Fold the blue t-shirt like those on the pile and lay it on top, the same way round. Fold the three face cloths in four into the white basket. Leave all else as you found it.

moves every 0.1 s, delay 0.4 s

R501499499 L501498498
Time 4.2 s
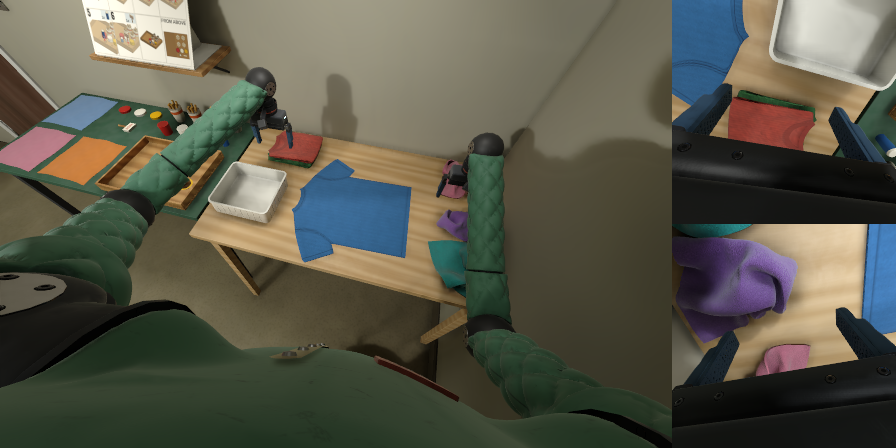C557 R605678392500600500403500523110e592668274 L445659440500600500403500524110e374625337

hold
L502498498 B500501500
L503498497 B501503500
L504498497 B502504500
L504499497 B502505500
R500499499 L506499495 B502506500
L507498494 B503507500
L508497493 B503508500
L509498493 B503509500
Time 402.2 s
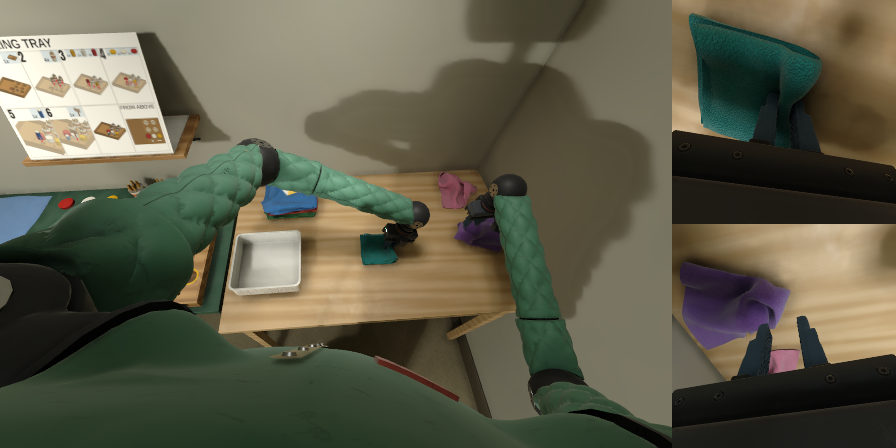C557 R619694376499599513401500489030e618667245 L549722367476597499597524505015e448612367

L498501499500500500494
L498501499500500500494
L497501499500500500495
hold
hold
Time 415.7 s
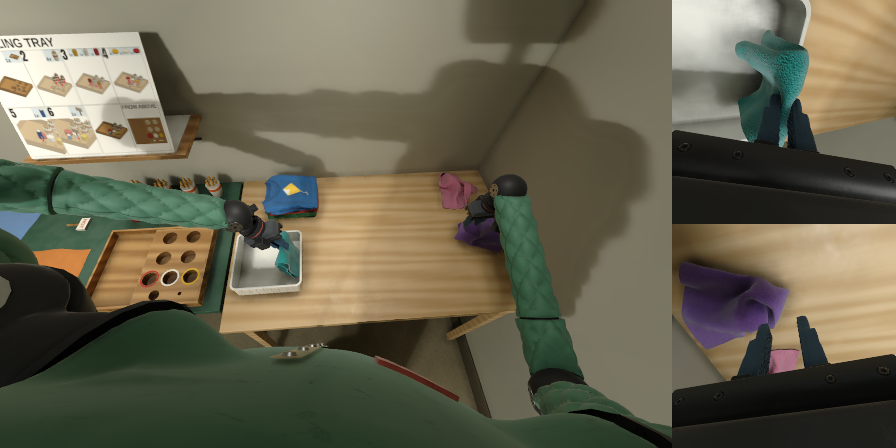C557 R620694376499599513401500489030e620667245 L457692352547588503588453505010e330575321

L505502499
L509505500500500499500
L509509500
L506511500500500499500
L498512498
L490512497
L485509496501500501500
L482505496501500502500
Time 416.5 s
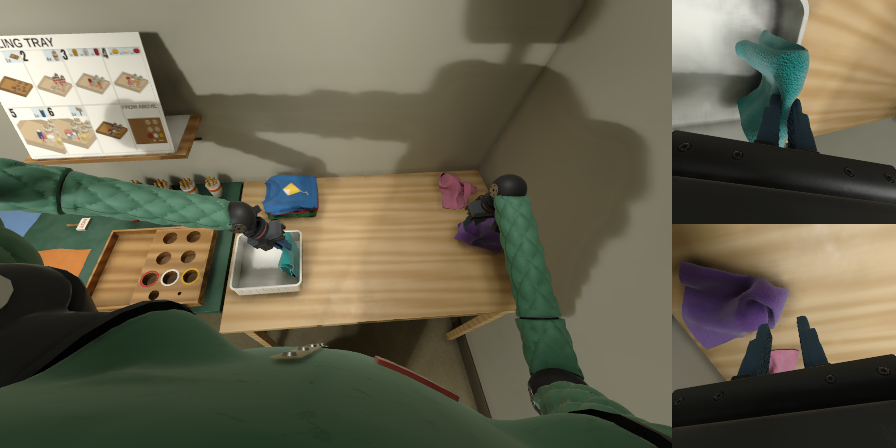C557 R620694376499599513401500489030e620667245 L460696353548588503588452505010e333578323

L481502497500500502500
L481502497500500503500
L481504497500500503500
L481505496500500503500
L482506496500500504500
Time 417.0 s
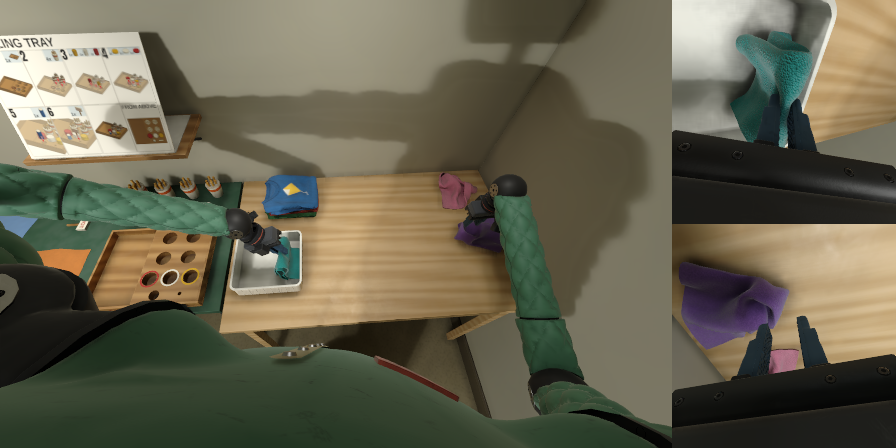C557 R620694376499599513401500489030e620667245 L453701352547588503588453505010e330577320

L483507496499500504500
L482509497499500504500
L483509497500500504500
L484510497500500504500
L485511497500500504500
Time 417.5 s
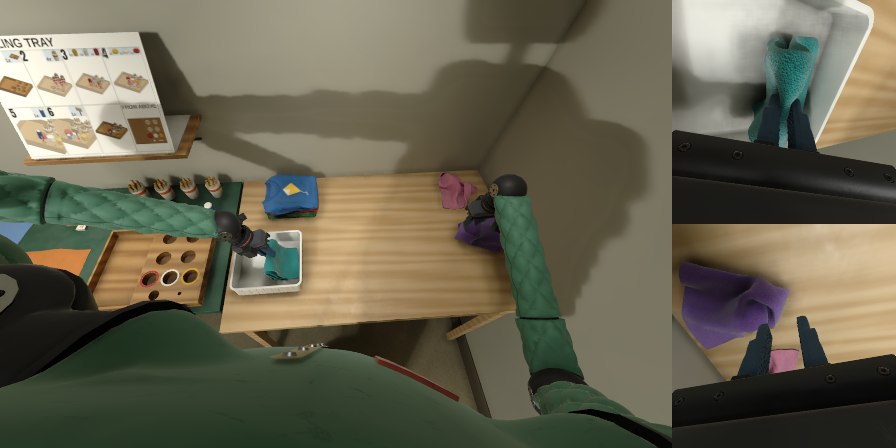C557 R620694376499599513401500489030e620667245 L442704350541591503591459505010e327575316

L486512497500500503500
L486513497500500503500
L488512497500500503500
L490510497e504502506
L493508498500500502500
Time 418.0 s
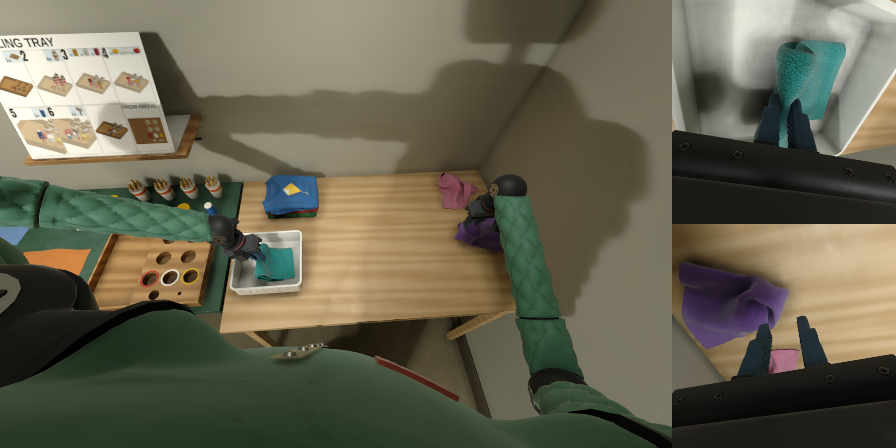C557 R620694376499599513401500489030e620667245 L433711350535594502594465506010e326575314

L496505499
L498503498
L499500498
hold
hold
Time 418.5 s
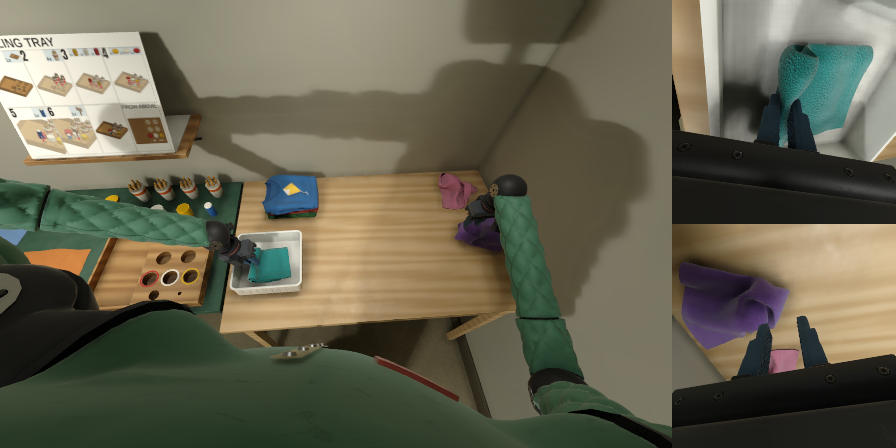C557 R620694376499599513401500489030e620667245 L427717349532595502595468506010e327576315

L501498499500500500510
L501498499500500500508
hold
hold
L501498499500500501508
L500498499
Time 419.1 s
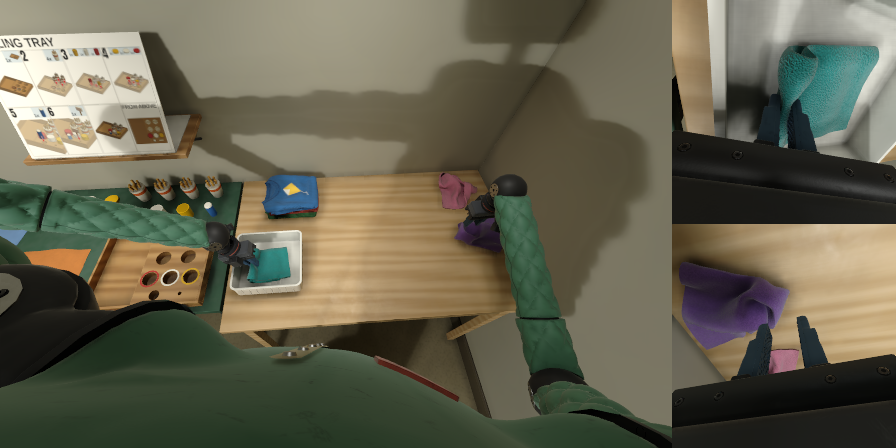C557 R620694376499599513401500489030e620667245 L427718349532595502595468506015e327576315

L500497498
L498495498500500503500
L496493498500500505500
L494492498500500506500
L492492498500500507500
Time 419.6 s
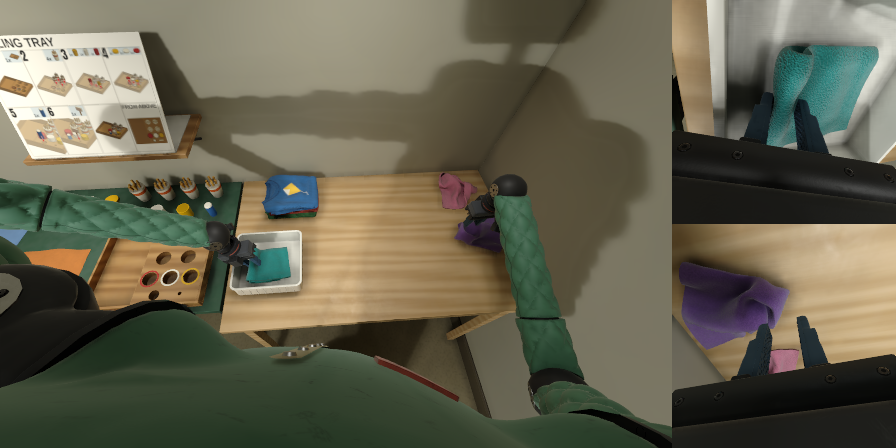C557 R620694376499599513401500489030e620667245 L426718349531595501595469506026e327576315

L491490498500500507500
L492487497500500507500
L494483498500500506500
L497478499499500505500
L501471499499500505500
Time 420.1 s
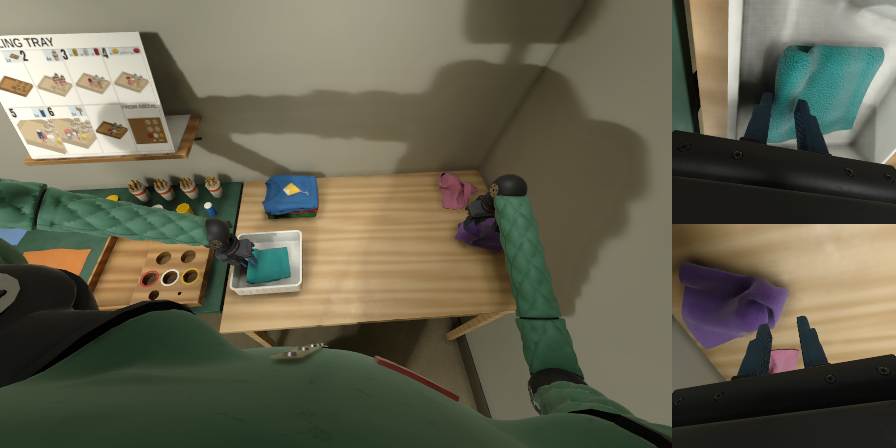C557 R620694376499599513401500489030e620667245 L423714348521598501598479506026e325574313

L506467499500500505500
L513463500500500506500
L519462501499500507503
L525468502499500506500
L525480501500500505500e515504525
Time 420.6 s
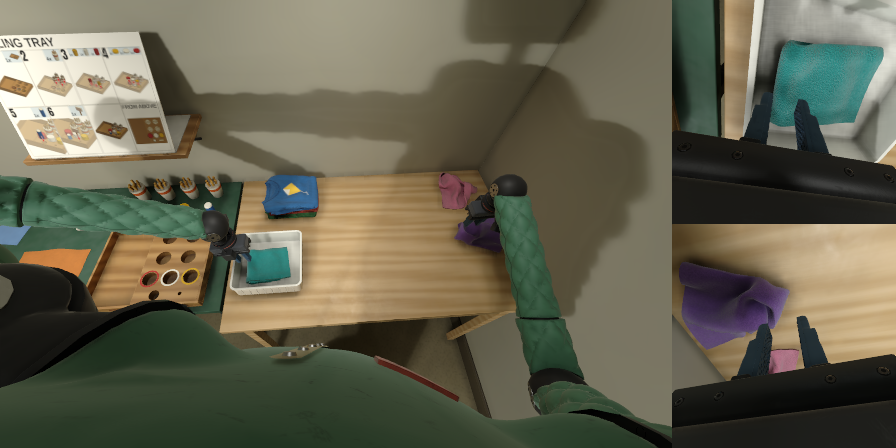C557 R620694376499599513401500489030e620667245 L421703348511599501599489506026e323569311

L516489501e512502519
L506495500
hold
hold
hold
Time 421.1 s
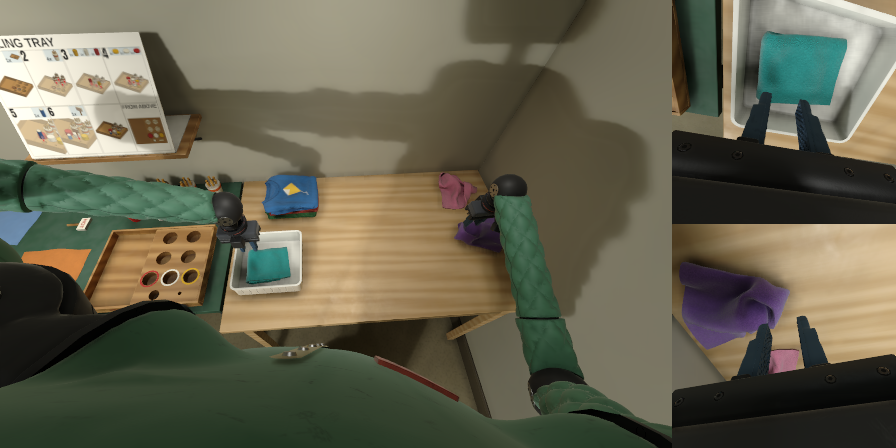C557 R620694376499599513401500489030e620667246 L432687349500600500600500506029e327569318

hold
hold
L501499499
hold
hold
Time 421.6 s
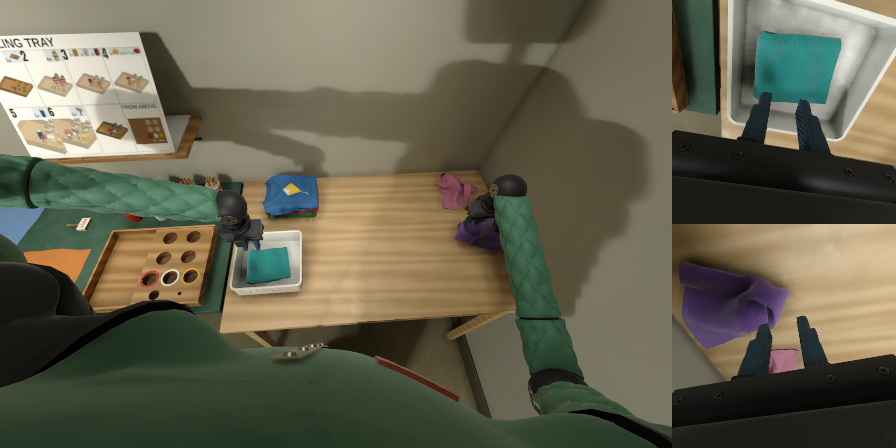C557 R620694376499599513401500489030e620667245 L432687349500600500600500506029e327569318

hold
hold
L500499498
hold
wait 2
L497503498500500500503
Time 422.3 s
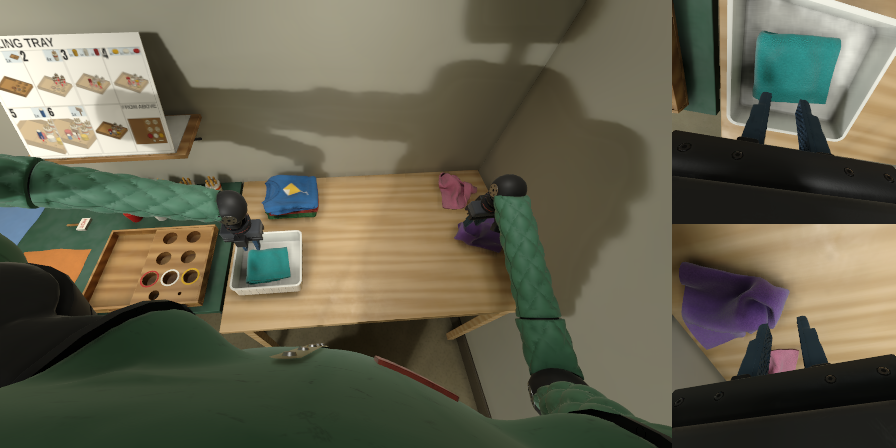C557 R620694376499599513401500489030e620667245 L432687349500600500600500506029e327569318

L493509497500499500509
L490514497
L489518497500499500516
L489522497500498500500
L490525497
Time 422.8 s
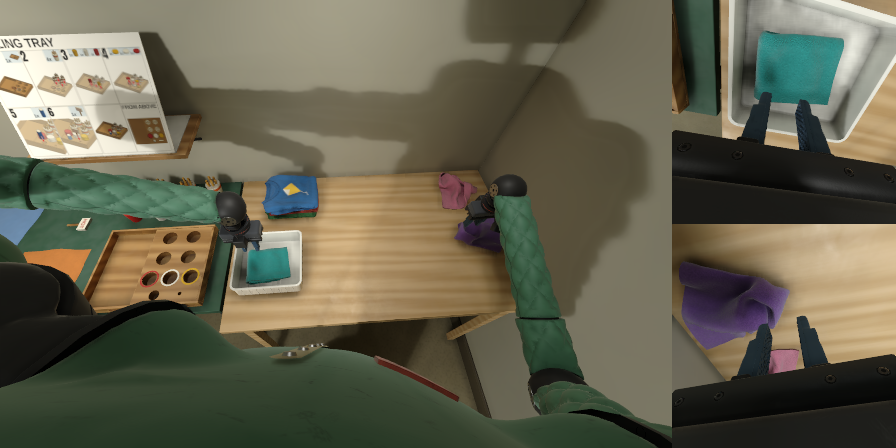C557 R620694376499599513401500489030e620667245 L430690349500600500600500507030e327569317

L492527497500499500500
L494527498
L496528498
L498527498501500500503e511512513
L500524498
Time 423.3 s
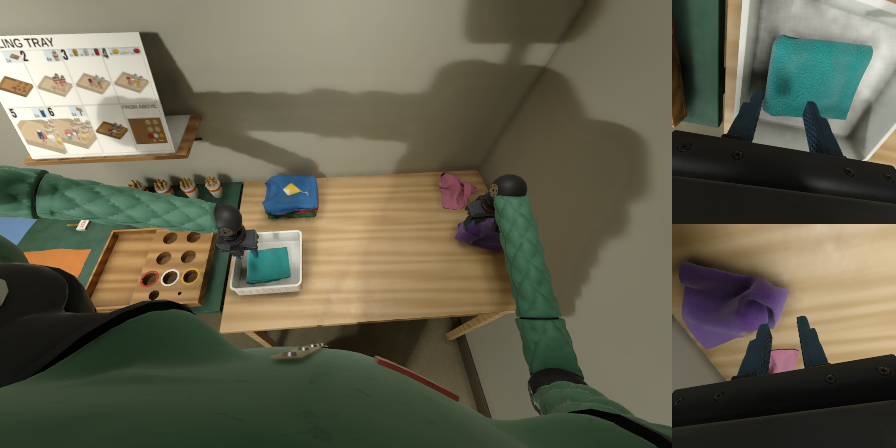C557 R620694376499599513401500489030e620667245 L425703348501600500600499509046e327573317

L500522500
L501517499
L500512499
L500505498
hold
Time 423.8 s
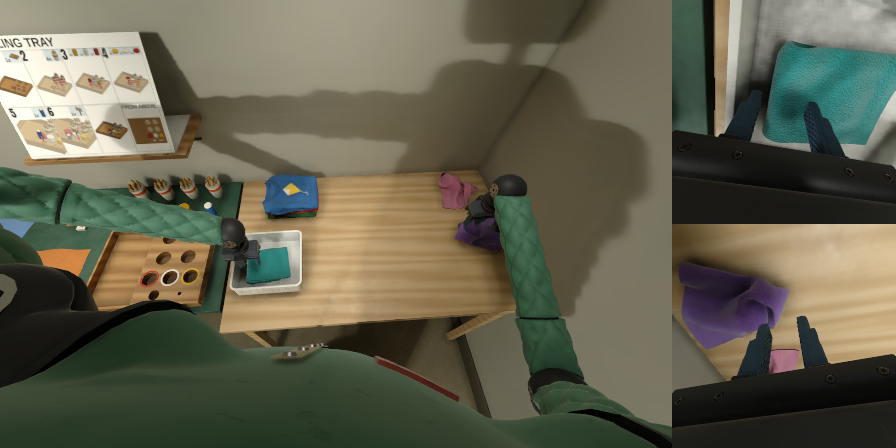C557 R620694376499599513401500489030e620667245 L423718348501600500600499509049e332579321

hold
hold
L501501499499500501495
L502501499499500501491
L503501499500500501500
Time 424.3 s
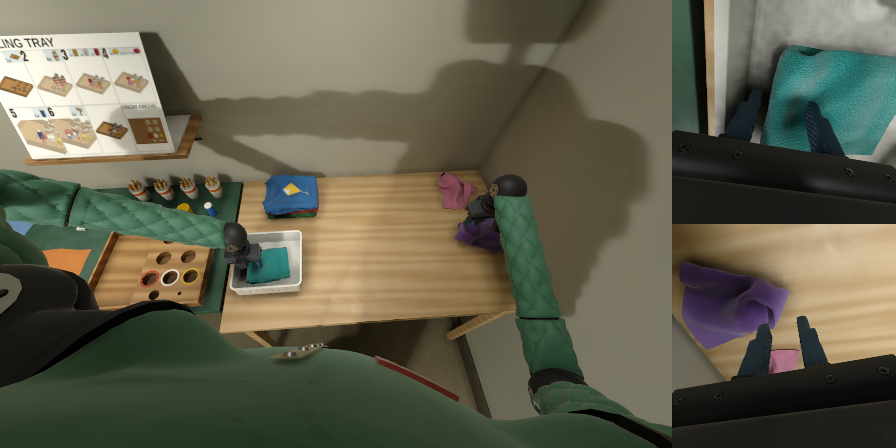C557 R620694376499599513401500489030e620667246 L423721348501600501600499509049e332581322

L503501499500500501492
hold
L502501499500500501495
hold
L502501498500500501496
L503501498
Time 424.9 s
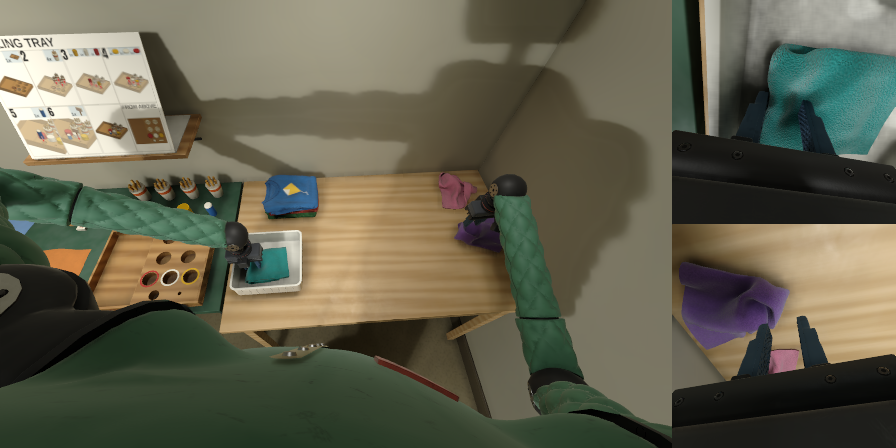C557 R620694376499599513401500489030e620667246 L424721348501600500600499509035e333581323

L503502499500500500495
L503501499
L502501499500500501497
L503501499
L502501498500500500494
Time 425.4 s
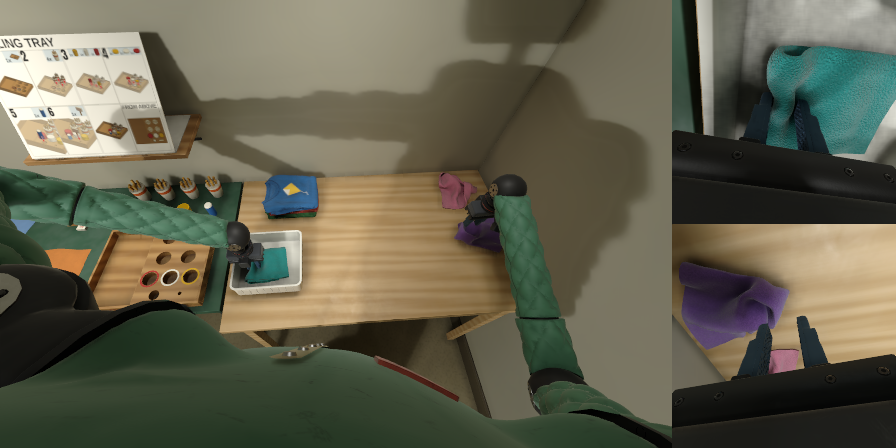C557 R620694376499599513401500489030e620667246 L425721348501600500600499509022e334582324

L502501498
L502501499500500501492
L502501499500500501492
L501501499500500500495
L501501498500500500495
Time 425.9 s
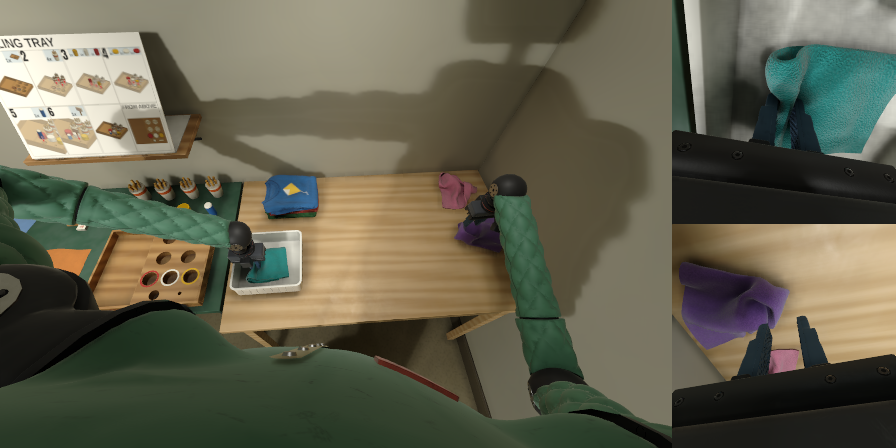C557 R620694376499599513401500489030e620667246 L426721348501600500600499509015e334582324

L501501498500500500495
hold
hold
L501496499500500499500
L502491499500500497500
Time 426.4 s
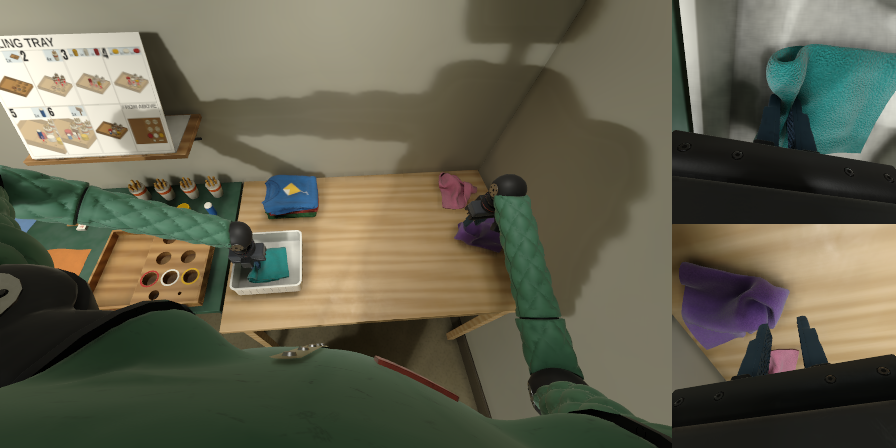C557 R620694376499599513401500489030e620667246 L427721348501600500600499509010e335583325

L504485500500501495500
L506478500501501493500
L508474500501501492500
L509473500501501492500
L510473500501501492500
L511473501501501491500
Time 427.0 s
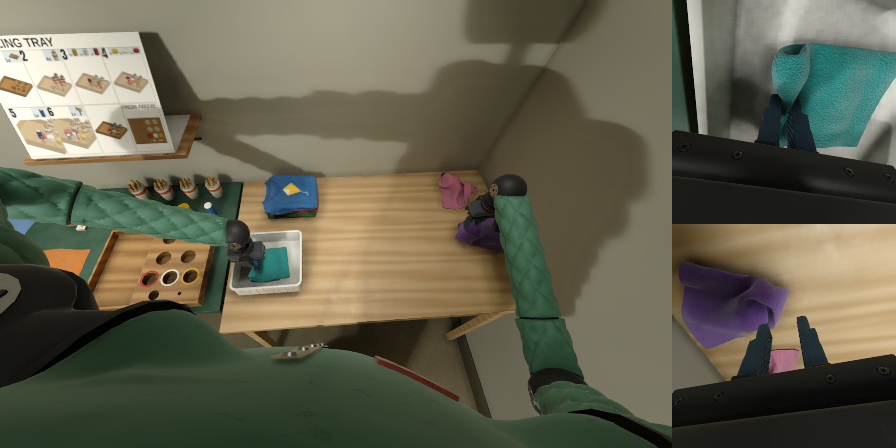C557 R620694376499599513401500489030e620667245 L428716348506600500599494508009e331579321

L513474501500501491500
L514476501500501491500
L517476501501501491500
L518478501501500492500
L522480500500500492500e502497505
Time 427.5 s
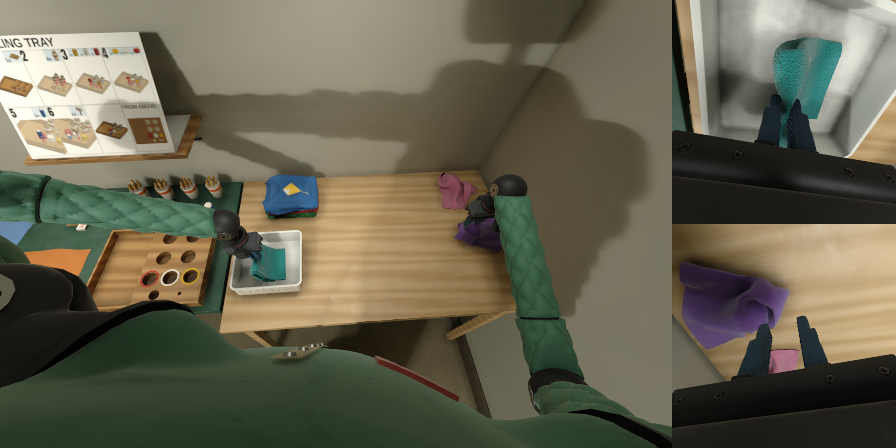C557 R620694376499599513401500489030e620667245 L433702349521598502598479507009e326572315

L524483501500500492500e505499509
L526488502501500492500e507503511
L526495501501500493500
L525499501501500494500
L522500502500500495500
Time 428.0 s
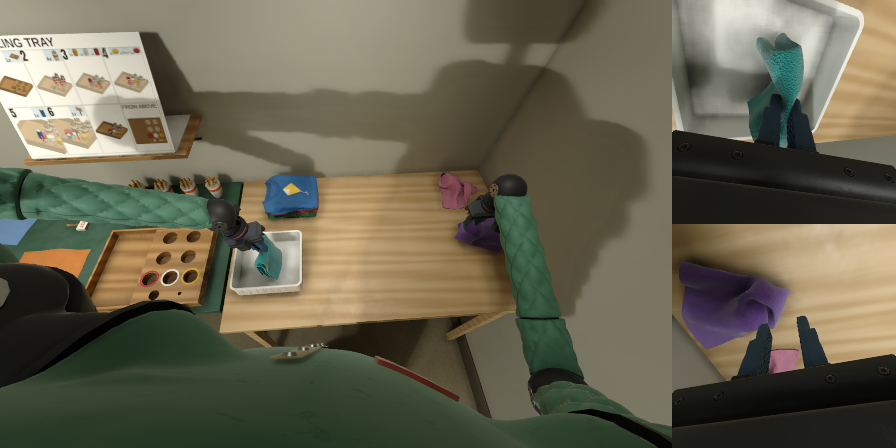C557 R620694376499599513401500489030e620667245 L443690351536593502593464506009e325569314

L518500501500500496500
L513500500501500497500
hold
hold
L501498498
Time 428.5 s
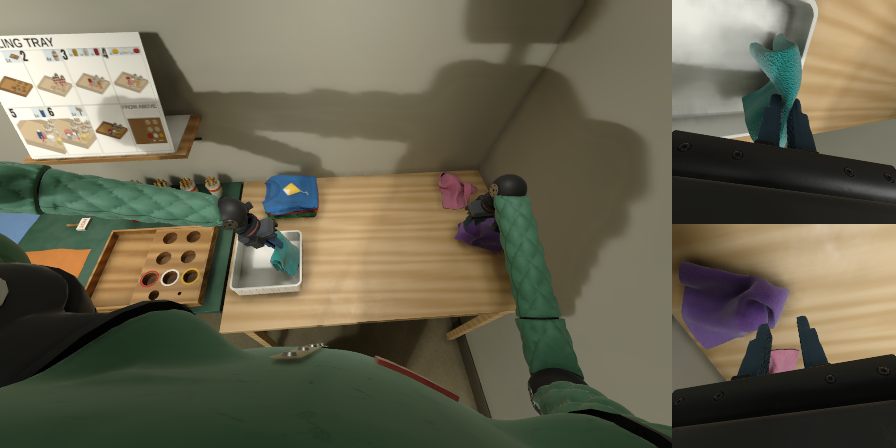C557 R620694376499599513401500489030e620667245 L456689352546589502589454505009e329573319

hold
hold
L501499499
hold
L501499499
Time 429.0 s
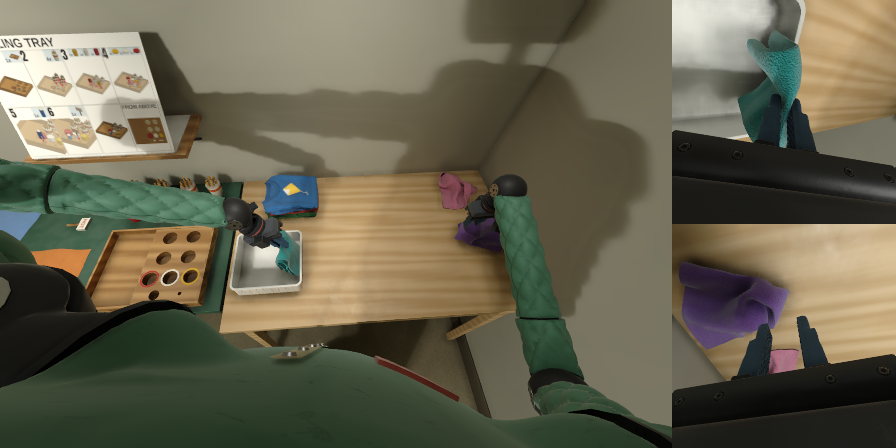C557 R620694376499599513401500489030e620667245 L458689352547588503588453505009e329574320

L501499499
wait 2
L495496498500500502500
L488494498499500506500
L482492498499500510500
L478491497499500513500
L475493496499500515500
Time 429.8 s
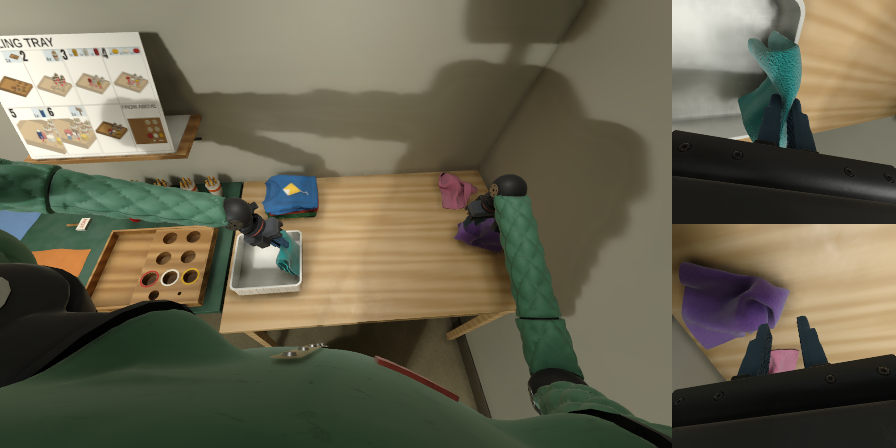C557 R620694376499599513401500489030e620667245 L458690352547588503588453505009e329574320

L474496496499500516500
L475497496499500517500
L476497496499500517500e507498511
L476497496499500517500
L476497497499500518500
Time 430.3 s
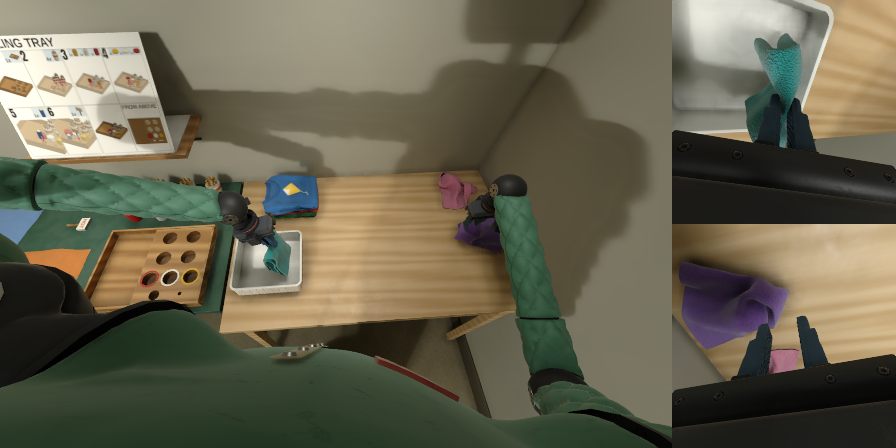C557 R620694376499599513401500489030e620667245 L446687351526596501596474506009e327570318

L477498496499500518500
L476498496499500517500
L476500496499500517500
L476501496499500517500
L478502496499500516500
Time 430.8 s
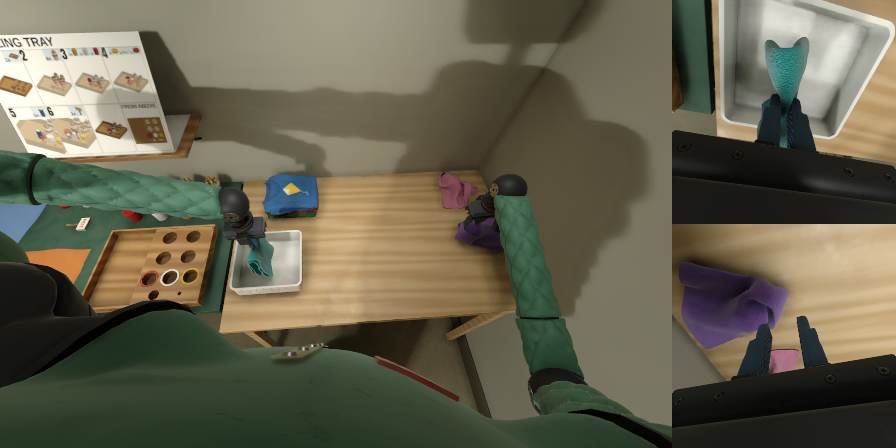C557 R620694376499599513401500489030e620667245 L432686350495600500600505506009e329569321

L480502496499500514500
L485502496500500511500
L490501497500500508500e511502513
L495500498500500505500e509501511
L499498499e505501506
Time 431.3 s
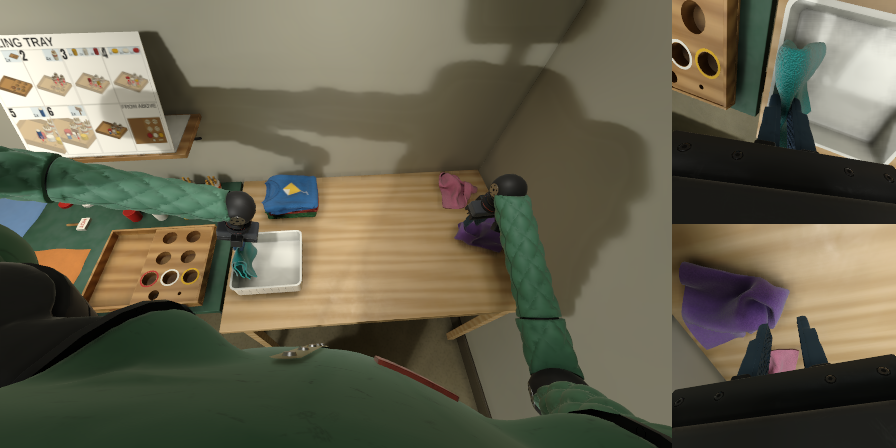C557 R620694376499599513401500489030e620667245 L419687348466594498594534506009e332571325

L500498498500500501500e504503504
hold
L500499499500500501500
hold
L501498499
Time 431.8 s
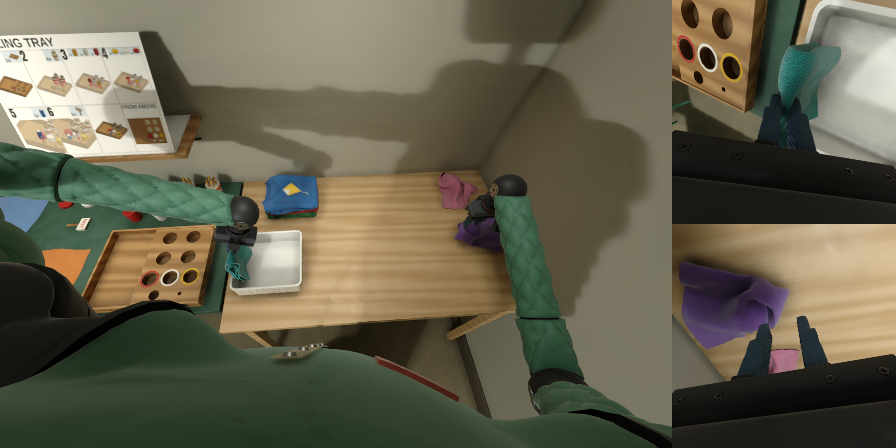C557 R620694376499599513401500489030e620667245 L415688348457590498590543506009e334571327

hold
L501500499500500501500
L500504499500500502500
L499508498500500503500
L502511498500500503500
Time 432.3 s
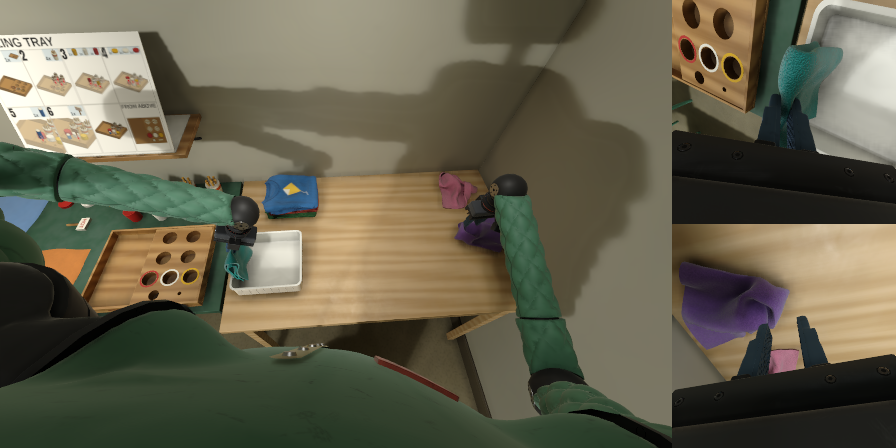C557 R620694376499599513401500489030e620667245 L415687348457590498590543506009e334571327

L506512499500500503500
L512511501
L518509501500500500500
L521506501500500499500
L521505501500500499500
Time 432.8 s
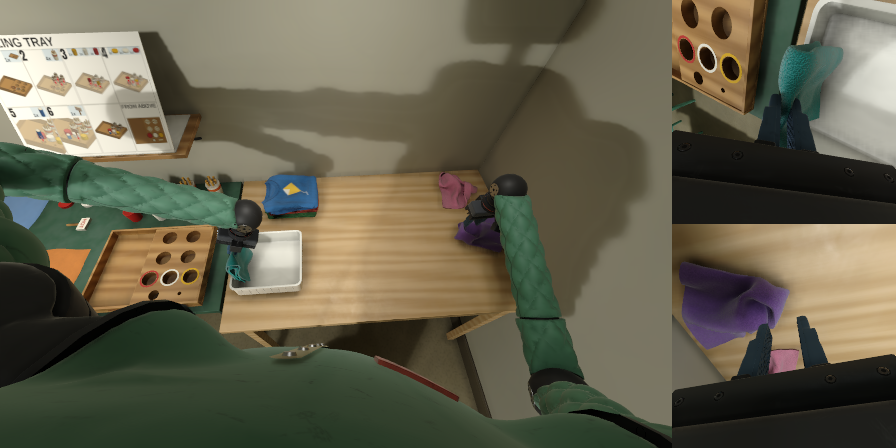C557 R620693376499599513401500489030e620667245 L415692348454589497589546506009e338575331

L521504501500500498500
L521505502
L521506502501500498500
L520508501501500497500
L520509500500500497500e516509512
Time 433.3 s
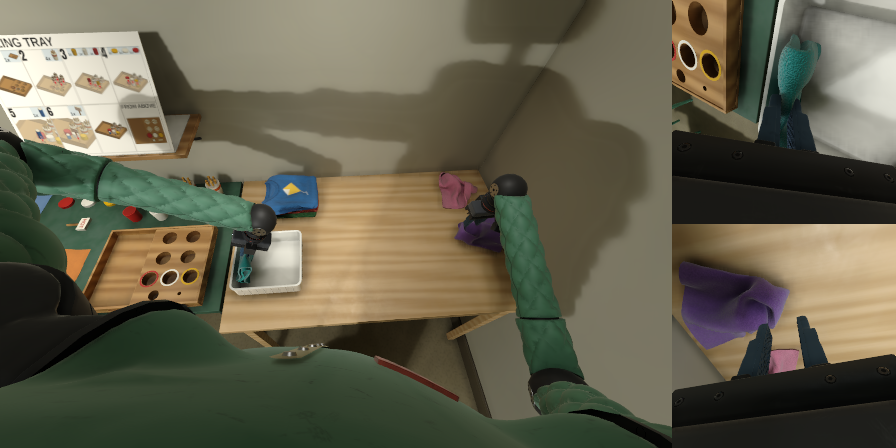C557 R620694376499599513401500489030e620667245 L425697349455589497589545505009e345580338

L519510501500500497500e516508512
L520511501500500496500e516509511
L518512501501500497500
L517512501501501497500
L516513501500501497500
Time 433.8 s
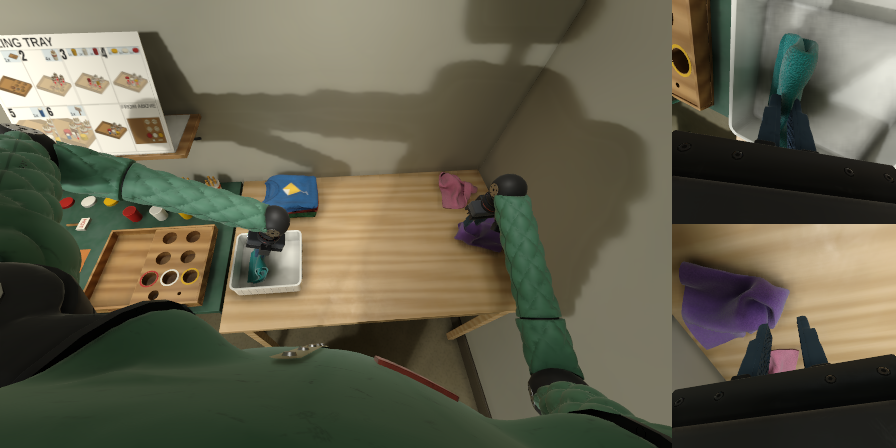C557 R620694376499599513401500489030e620667245 L436702350460591497591540506009e353585344

L516514501500500496500
L516514501
L513513500501500497500
L511512500
L508509500500500498500
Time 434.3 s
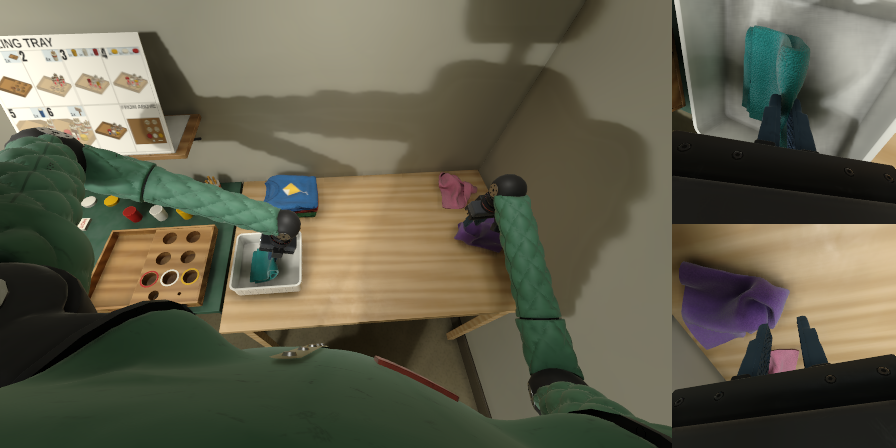C557 R620694376499599513401500489030e620667245 L445710351465594498593535505009e359591347

L505506500500500498500
hold
L501500498
hold
hold
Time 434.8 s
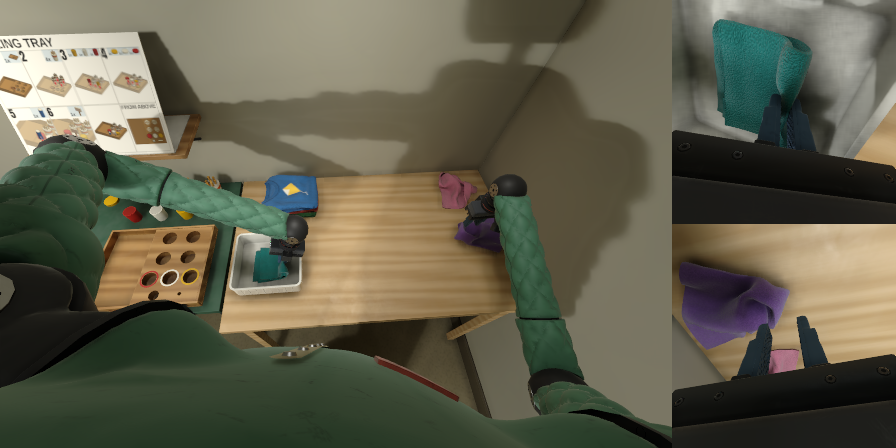C557 R620694376499599513401500489030e619667245 L451717352468595498595532506009e363596348

hold
L500499499500500500510
L500498499500500500517
hold
L501497499500500499500
L503496499501500496500
L505494500501500494500
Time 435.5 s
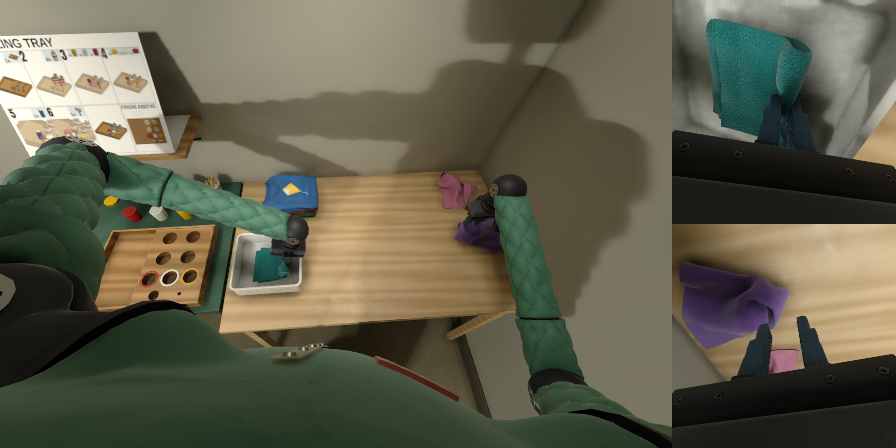C557 R620694376499599513401500489030e620667245 L451718352469595498595531505009e363596348

L507493500500500494500
L509492500500500493500
L509490500501500493500
L509487500501500493500
L507483500500500494500
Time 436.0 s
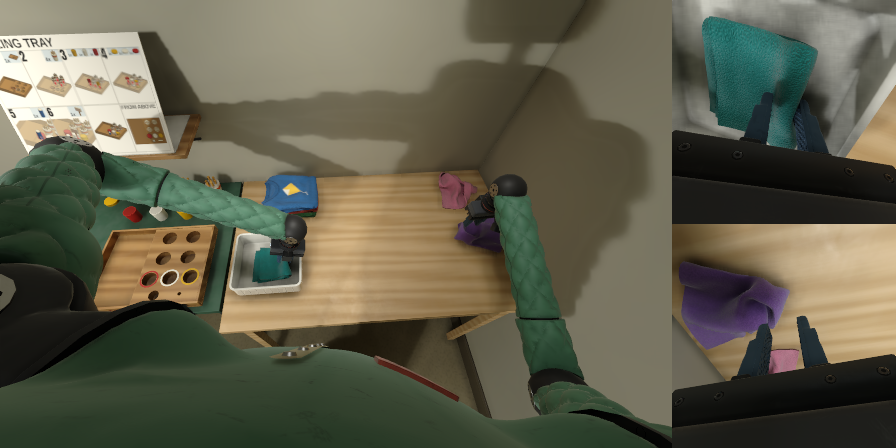C557 R620694376499599513401500489030e620667245 L453716352475597499597525506026e360594347

L504477499500500495500
L504471499501500495500e491485498
L506467500501499496500
L516464503500497496500
L527465505500494496500
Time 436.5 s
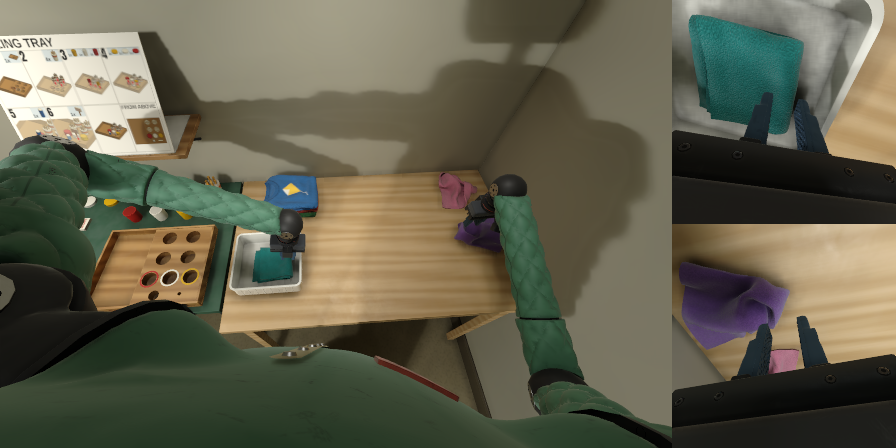C557 R620694376499599513401500489030e620667245 L457709352487599499599513506026e355590344

L533474506500491496500
L533486507501488497500
L533494507501486498500
L531497507500484498500e526511516
L530498506500483499500
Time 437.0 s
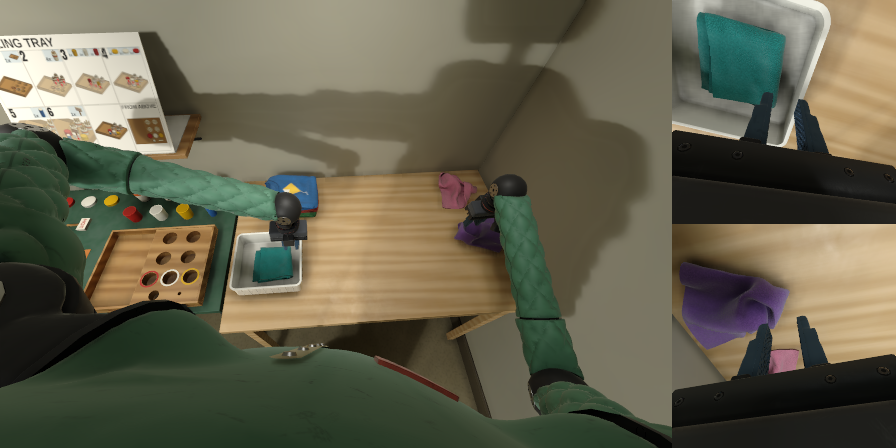C557 R620694376499599513401500489030e620667245 L466692354495600500599505512026e355585346

L530499506501483499500
L528499506501484499500
L524499506501486499500
L518498505501489499500
L512499502500492499500
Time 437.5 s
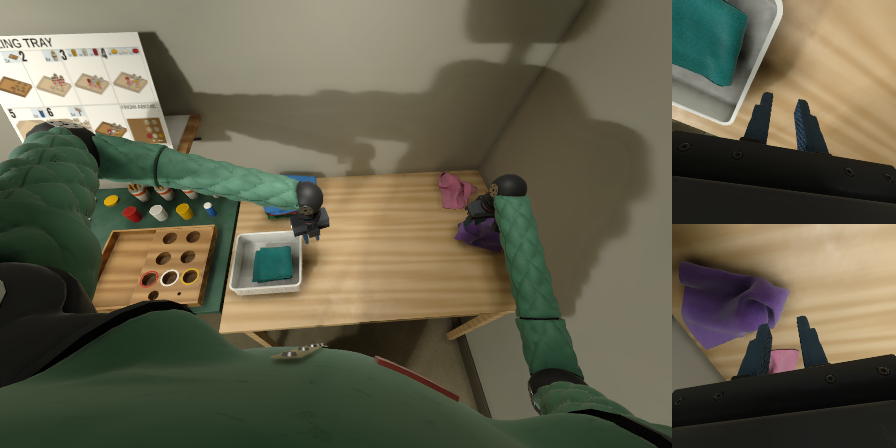C557 R620694376499599513401500489030e619667245 L483690358498600499591502541026e367592353

L506499500
hold
hold
hold
hold
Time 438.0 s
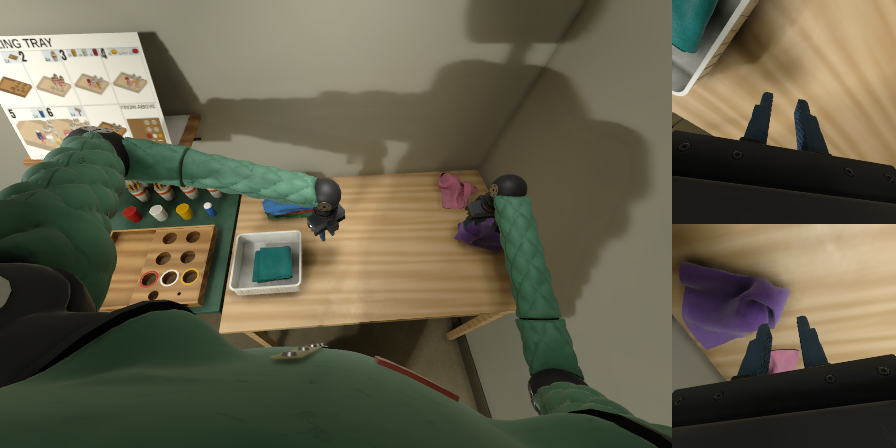C557 R619694376499599513401500489030e619667245 L493690361500600500581500559026e373596355

hold
L499499499
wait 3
R501500500500503499500
R501501501499507498504
R501503502499510497500
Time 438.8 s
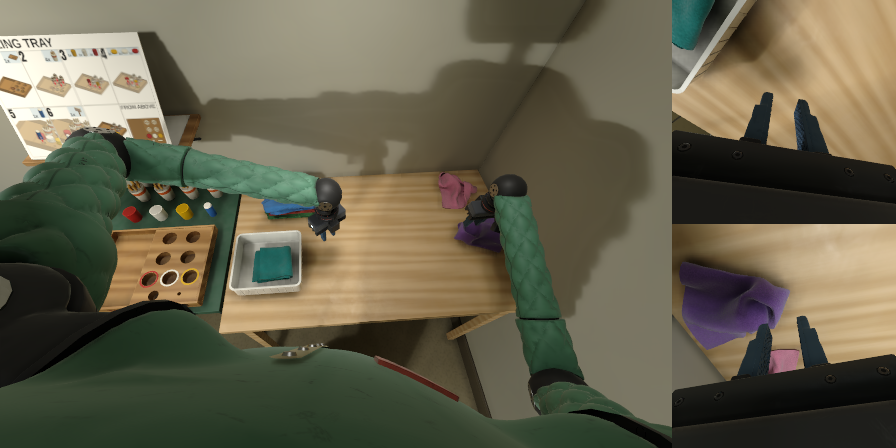C557 R620694376499599513401500489030e619667245 L493690361500600500581500559026e373596355

R502505503498513497507
R503509503498515496500
R503512502498516495504
R502515502497516495500 L500498499
R502516502497516496503
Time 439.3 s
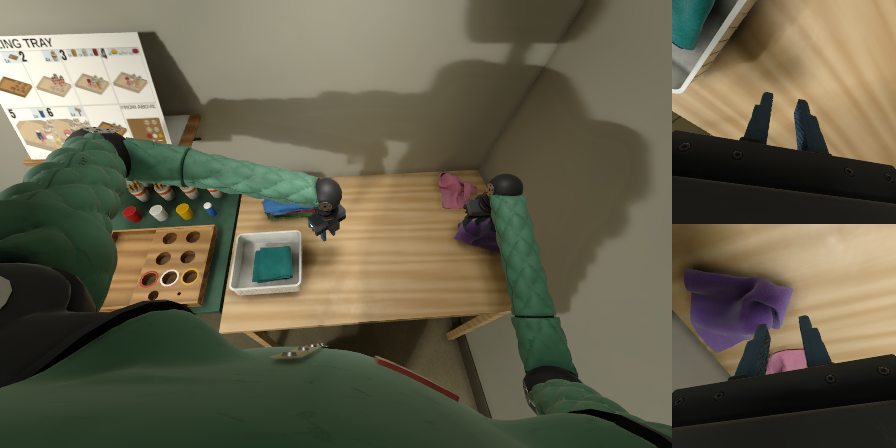C557 R620696377504599511400504503037e616668247 L493690361500600500581500559026e373596355

R502517502498516496500
R501519501498515495500 L500499499
R501520499498513496500
R501521499499509498500
R501524499499505499500
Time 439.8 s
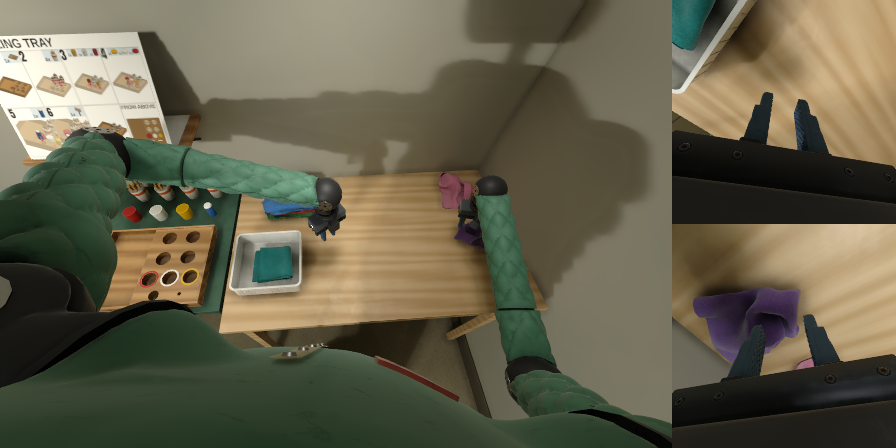C557 R622705379515599503406513533044e609670252 L493689361500600500581500559026e373596355

R500524499
R500519499
R501515499501500500496
R501507498
R501501498500499500491
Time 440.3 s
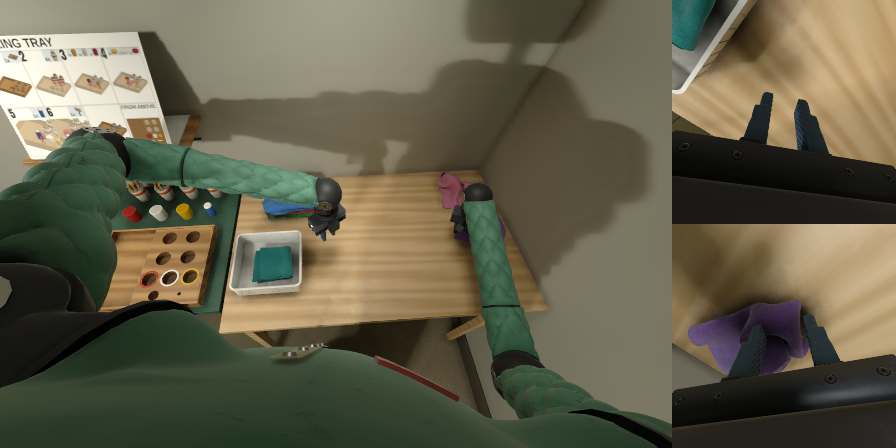C557 R622718379519598497413518546044e603672254 L493690361500600500581500559026e373596355

R502498498
R503498498500500500492
hold
R502499498501500500496
R502499498
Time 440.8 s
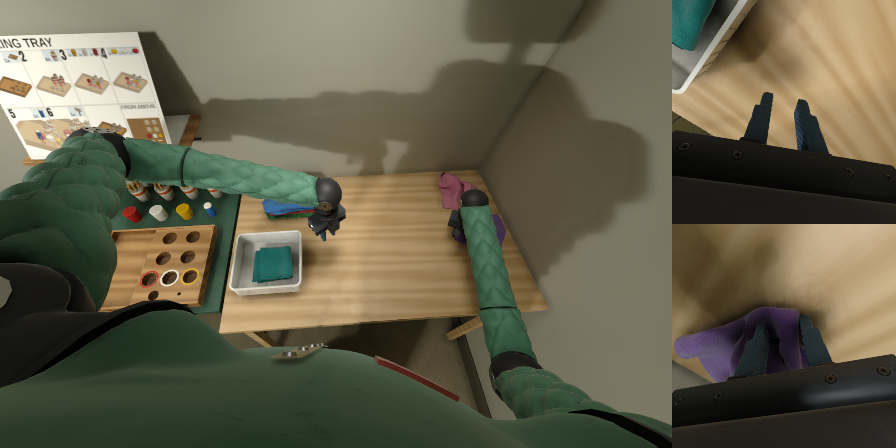C557 R623722379519598498413518545035e603672253 L493690361500600500581500559026e373596355

R502499498500500500494
R502499498
R502499498500500500494
R502499498
R502499498500500500494
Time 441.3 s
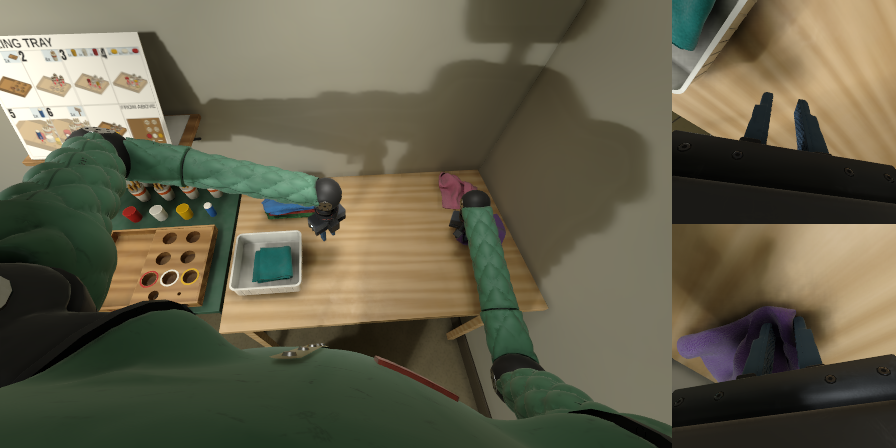C557 R624722378519598498413518546017e604672252 L493690361500600500581500559026e373596355

R502499498500500500494
hold
hold
hold
hold
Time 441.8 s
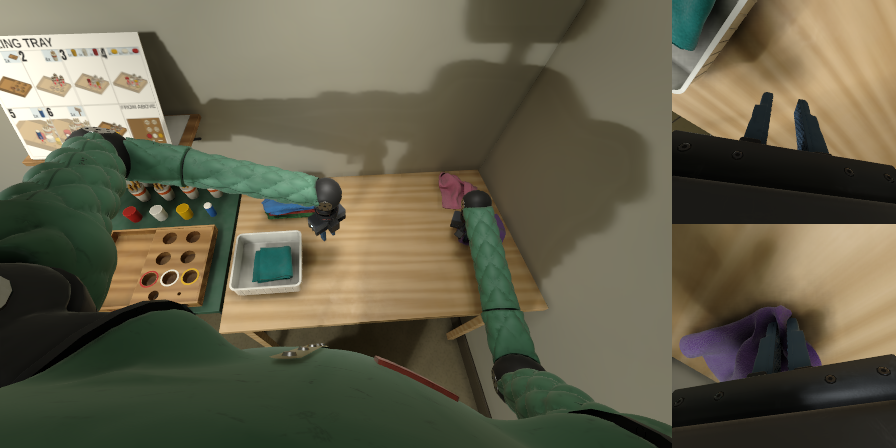C557 R625722378519598498413518546009e604672252 L493690361500600500581500559026e373596355

R497493498500499501500
R492485497501497502500
R487478495502496502500
R483474493502495502500
R480474492502494503500
R477476493502493504500
R475483492502492504500
